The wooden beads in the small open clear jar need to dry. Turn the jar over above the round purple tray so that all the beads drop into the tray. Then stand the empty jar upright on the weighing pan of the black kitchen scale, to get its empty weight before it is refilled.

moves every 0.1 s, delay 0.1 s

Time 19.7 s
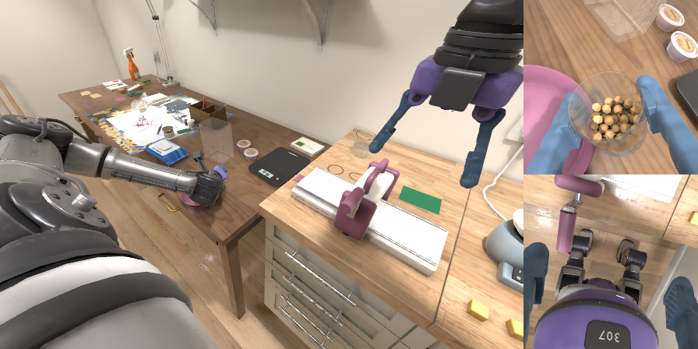C539 R555547318500600500574500433100e596505250 L464623404494550586574445537044e400554339

hold
hold
hold
hold
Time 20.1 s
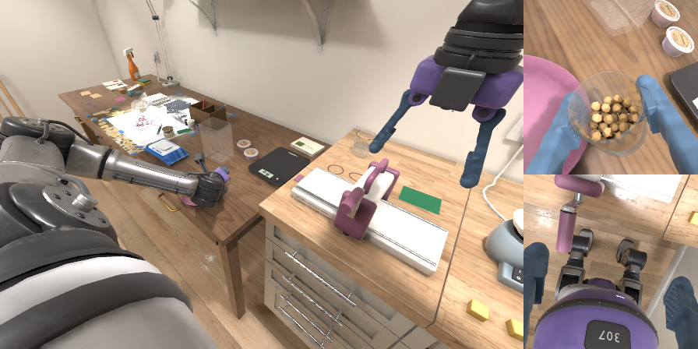C539 R555547318500600500574500432100e596505250 L464623404495550586575445537044e400554339

hold
L500499501500499499500
L500500501500497495500
L500500501501495491500
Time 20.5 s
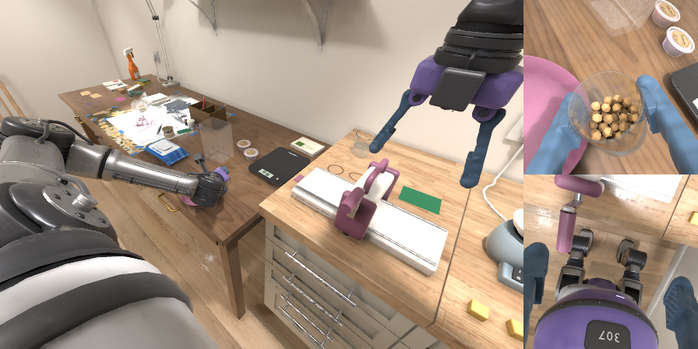C539 R555547318500600500574500432100e596505250 L464622404495550586573443538044e400554339

L499500502501493488500
L498501503501491485500
L498501503501491484500
L498501502501491485500
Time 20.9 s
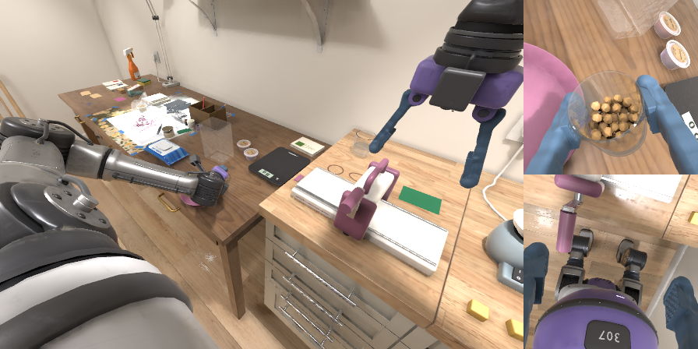C539 R555547318500600500574500432100e596505250 L463623405495550586555429544044e400554339

L498500502501491485500
L498500502501491485500
L497500503501491485500
L496500503502492485500
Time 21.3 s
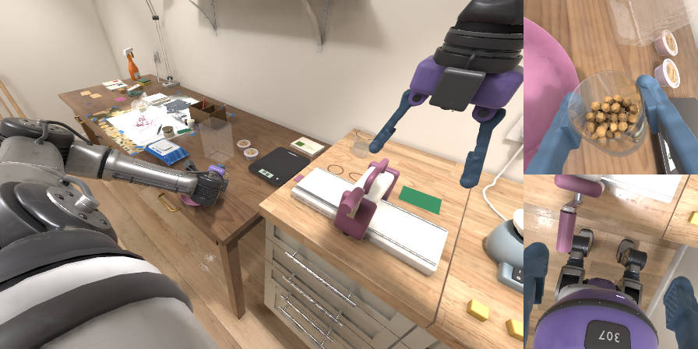C539 R555547318500600500574500432100e596505250 L462623406494550586531419549044e400554339

L496499502503492485500
L496499502503492485500
L496499502504492485500
L496499501504493487500
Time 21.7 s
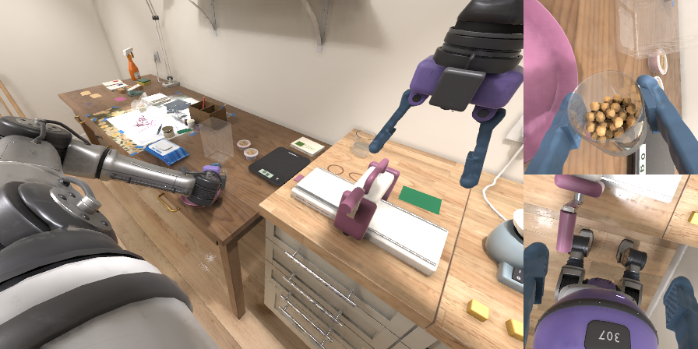C539 R555547318500600500574500433100e596505250 L461623408495547588504412548044e399553339

L497500501504494488500
L497499501504494489500
L497500500504495490500
L497500500504496491500
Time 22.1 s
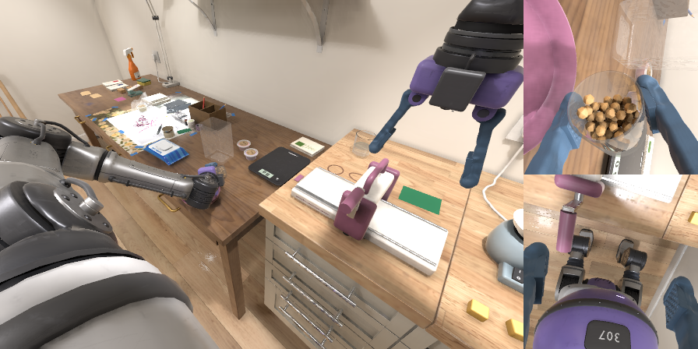C539 R555547318500600500574500433100e596505250 L459622408494543590484410541044e399554338

L497500501504496491500
L497500501504496491500
L497500500504496491500
L497500500504496491500
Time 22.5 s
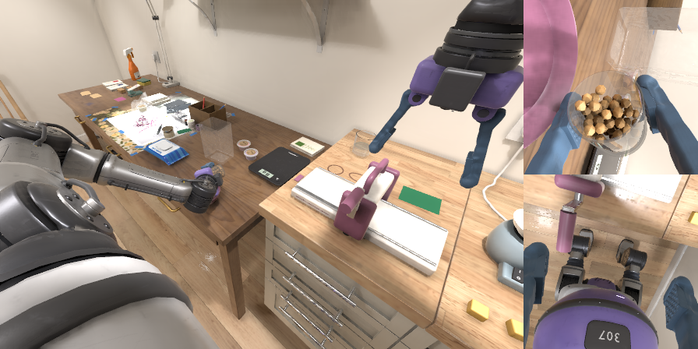C539 R555547318500600500574500432100e596505250 L458623408495538592468412534044e399554338

L497500500504496491500
L497500500504496491500
L497500499504497491500
L497500499504497491500
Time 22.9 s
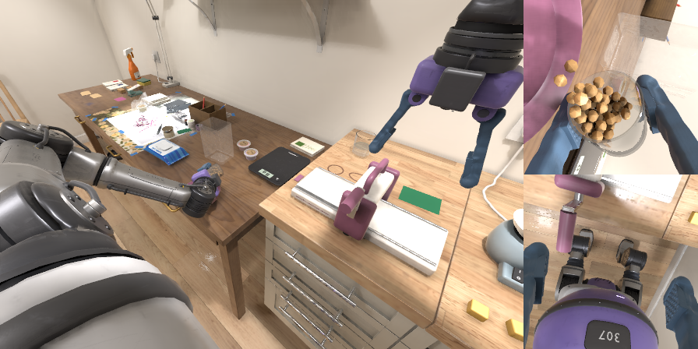C539 R555547318500600500574500432100e596505250 L456623408494533594454415527044e399556338

L497499499504497491500
L497500499504497491500
L496500499504497491500
L496499498504497491500e501499501
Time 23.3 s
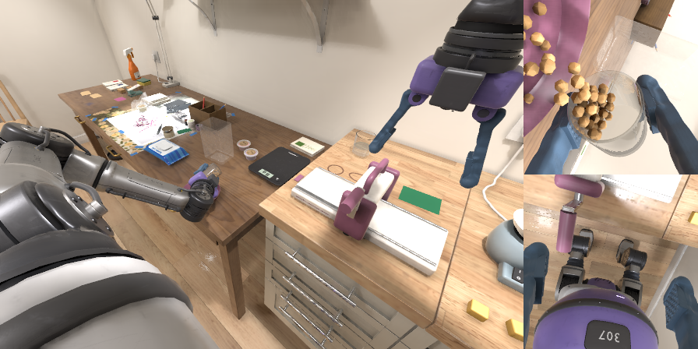C539 R555547318500600500574500432100e596505250 L455622408494528596441421519044e399556337

L496498498504497490500
L495497498505497488500
L494498496505497487500
L494497496505497486500
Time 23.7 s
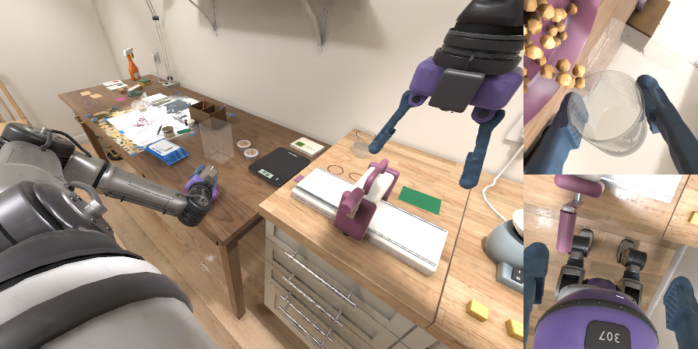C539 R555547318500600500574500432100e596505250 L453622407494522597428432511044e398556337

L494495495505497485500
L494494495505497484500
L494493495505497483500
L495492496504497483500
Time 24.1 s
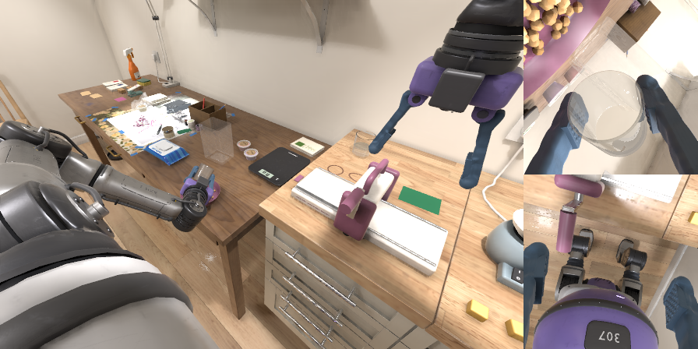C539 R555547318500600500574500432100e596505250 L450620404494516599413451503044e397554337

L496493496502498485500
L497495497501498488500
L498498499501499493500
hold
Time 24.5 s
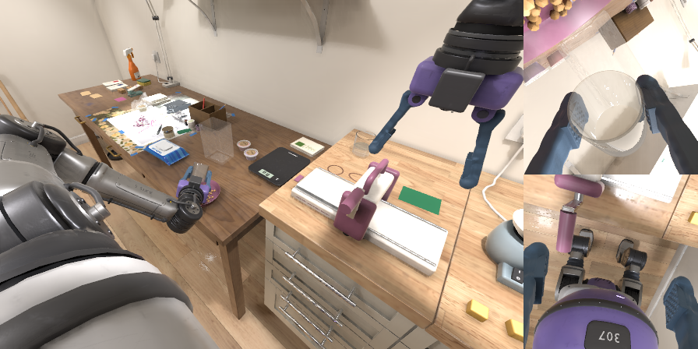C539 R555547318500600500574500432100e596505250 L448617403494514599405470498044e397552336

L500500500
hold
L500500500500500502500
L500500500499501512500
L500500500498503523500
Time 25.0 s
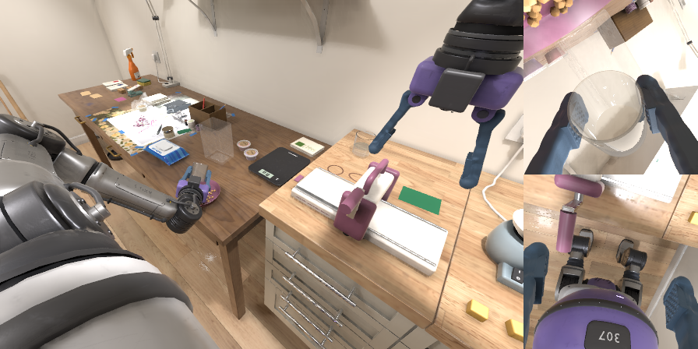C539 R555547318500600500574500432100e596505250 L448617403494514599406467499044e397552336

L500500500498505534500
L500500500498506543500
L500500500497506546500
L500500500497506546500
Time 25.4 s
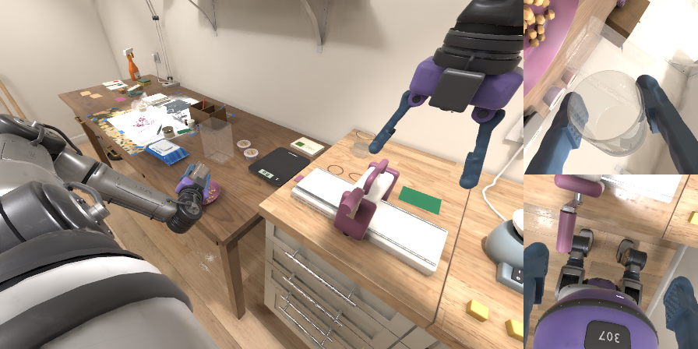C539 R555547318500600500574500433100e596505250 L448617403494514599438422507044e397552337

L500500500497506543500
L501500500497506538500
L503497501497507528500
L506495503496508520500
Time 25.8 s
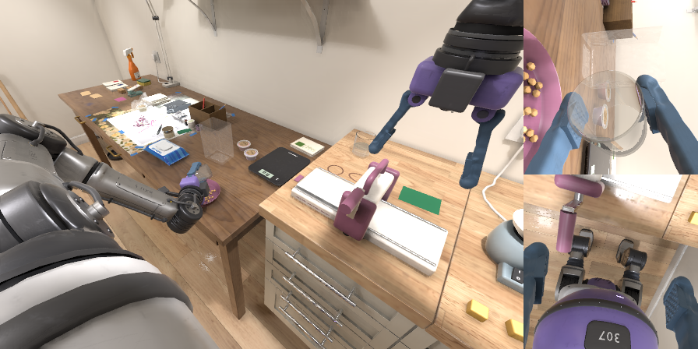C539 R555547318500600500574500433100e596505250 L449617403494515599496401514044e397551337

L511496505496508517500
L516496508496509516500
L521497510496509515500
L524497512497509515500
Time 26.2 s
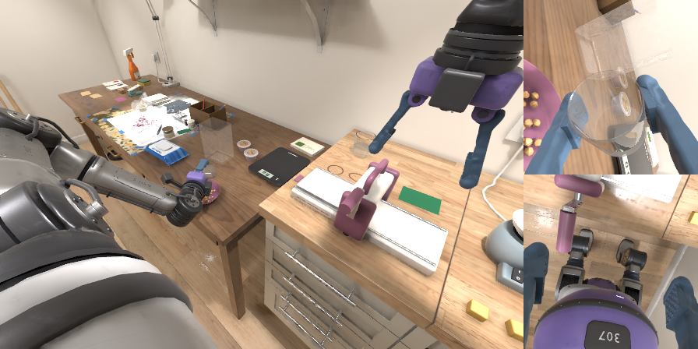C539 R555547318500600500574500432100e596505250 L454615406502520598524405519044e397549337

L527498513497509516500
L530498515497509516500
L533499516497509515500
L535499518498510515500
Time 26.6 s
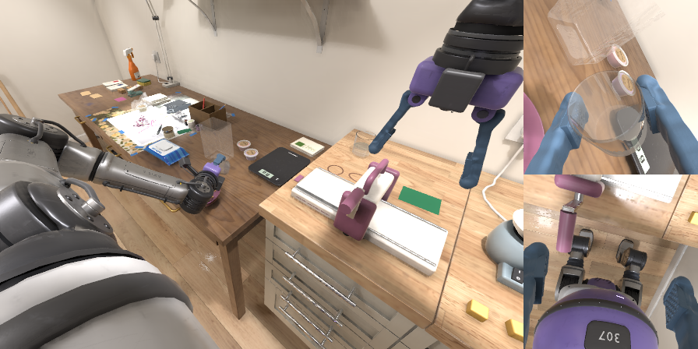C539 R555547318500600500574500433100e596505250 L467614412510526596549415518044e400555339

L536500518499510516500
L537500518499510516500e518516510
L538500519499511515500
L538501519499511515500
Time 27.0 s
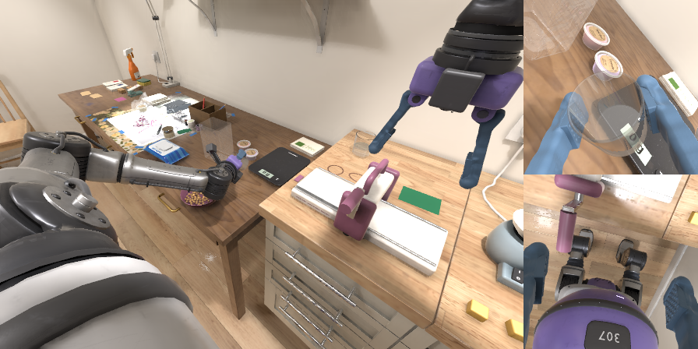C539 R555547318500600500574500433100e596505250 L484614421518531593570429510044e408563343

L538502519499510515500
L537503519500511515500
L536503518500511515500
L535504516500511515500
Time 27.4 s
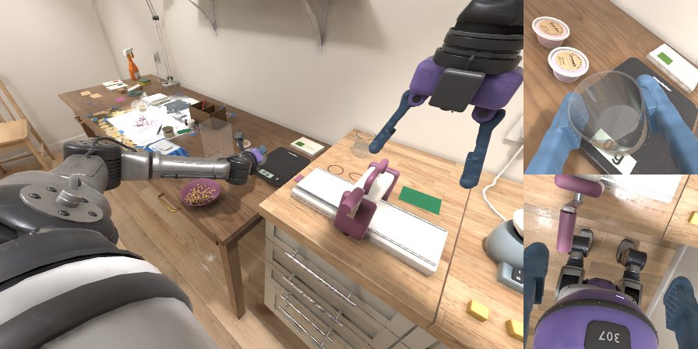C539 R555547318500600500574500432100e596505250 L501615429525537590585448498044e420569348

L533504516500511515500
L530505515501511514500
L528506514501512514500
L525506512501512515500
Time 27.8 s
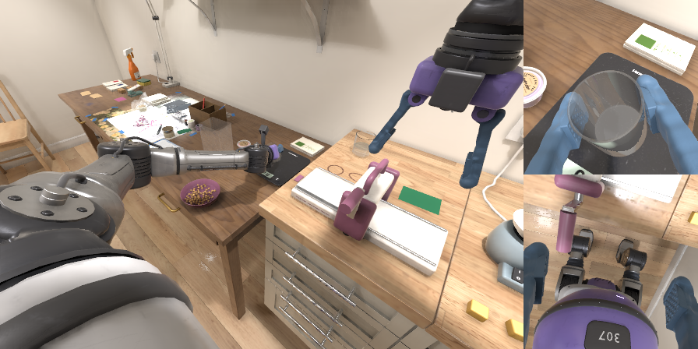C539 R555547318500600500574500432100e596505250 L515617436531542585593468482044e433571352

L522506510502512514500
L518508509502512514500
L514509507502512514500
L511509505502511512500
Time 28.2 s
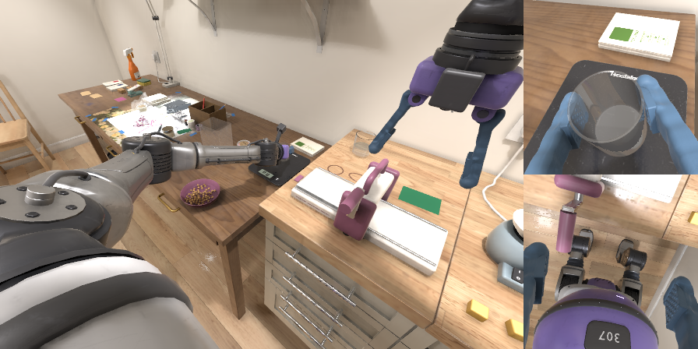C539 R555547318500600500574500432100e596505250 L525620441536547580593490464044e442569355

L506513502501507508500
L502516500500503503500
L500515500500501501500
L500510500
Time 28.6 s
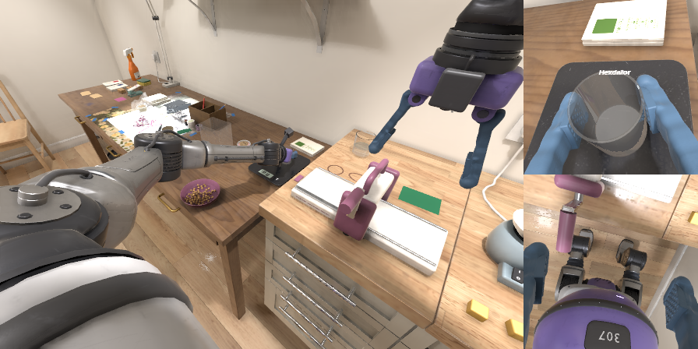C539 R555547318500600500574500432100e596505250 L527626442539550578590500455044e446570355

L500504500
hold
hold
L500501500500500500530
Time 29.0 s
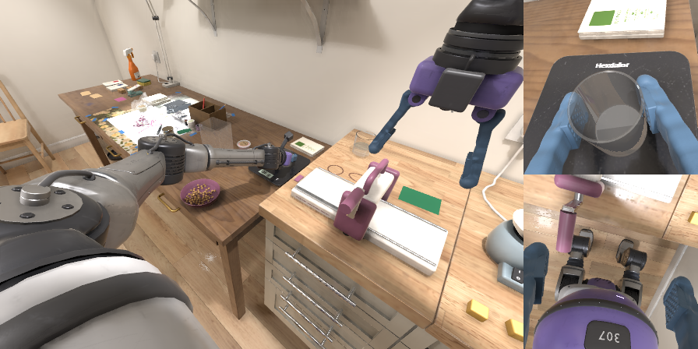C539 R555547318500600500574500433100e596505250 L527628442539550578590500456044e446571355

hold
hold
hold
hold
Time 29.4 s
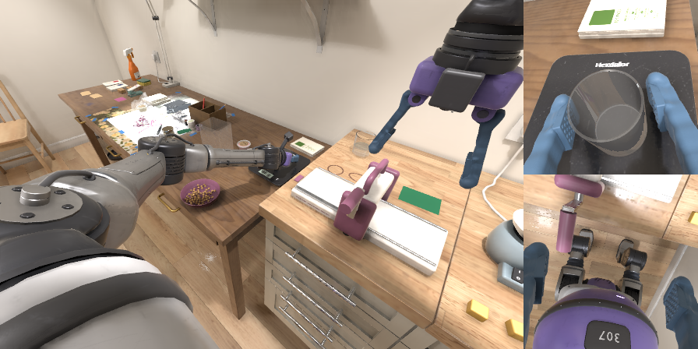C539 R555547318500600500574500433100e596505250 L527628442539550578590500455074e446571355

hold
L497497494500500500513
L492491484
L488484477500500500513
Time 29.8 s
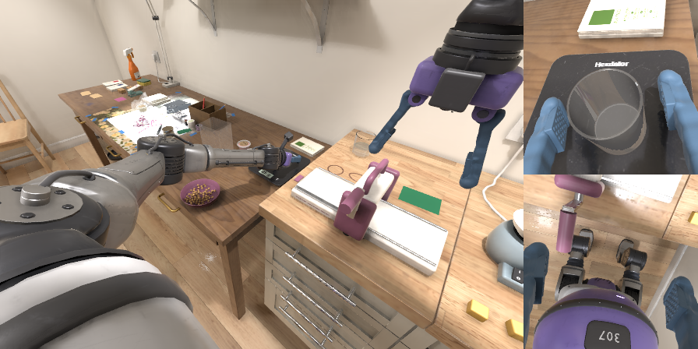C539 R555547318500600500574500432100e596505250 L526627440539550578590500456087e442570354

L486477472
L485472471
L486469472
L489470477
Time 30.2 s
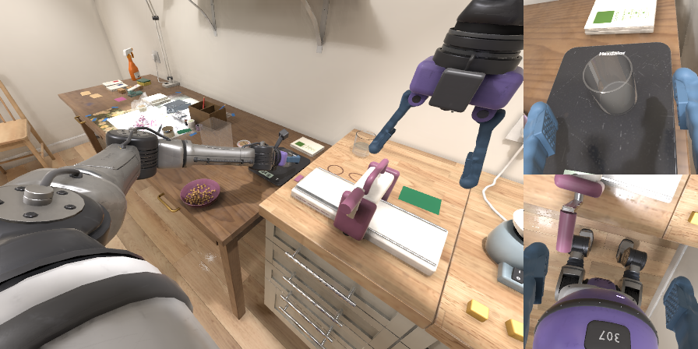C539 R555547318500600500574500432100e596505250 L520616428539550578590500455100e427563353

L491474483
L495482489
hold
L499499500
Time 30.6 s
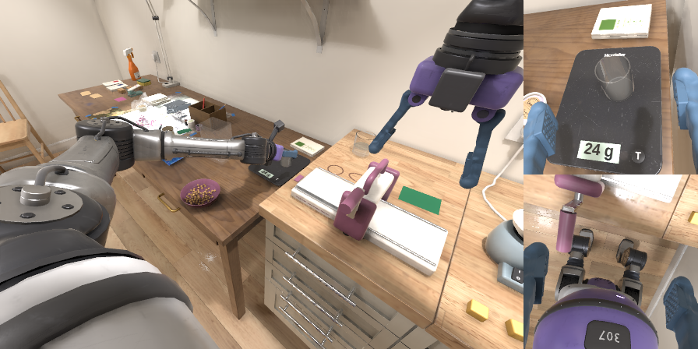C539 R555547318500600500574500432100e596505250 L517607421539550578590500455100e422559352

hold
hold
hold
hold
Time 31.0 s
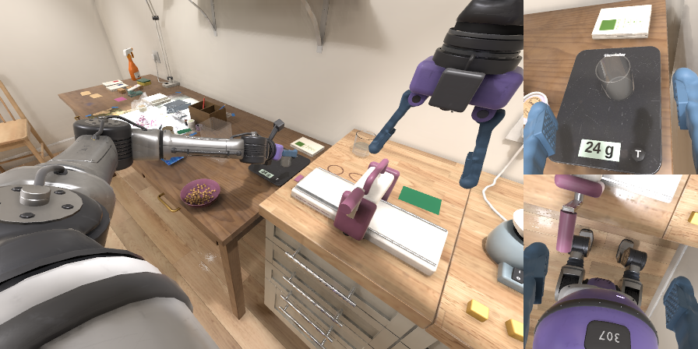C539 R555547318500600500574500433100e596505250 L516607421539550578590500455100e422559352

hold
hold
hold
hold
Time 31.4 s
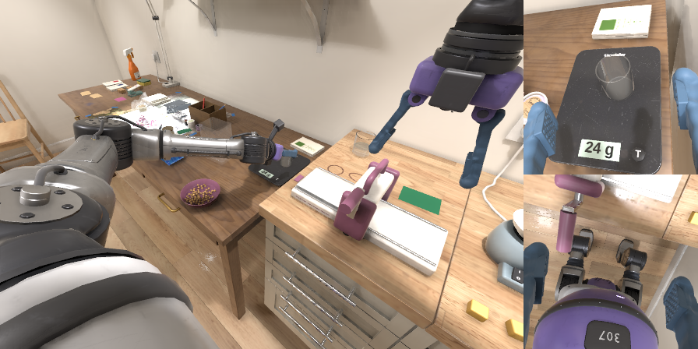C539 R555547318500600500574500433100e596505250 L516607421539550578590500455100e422559352

hold
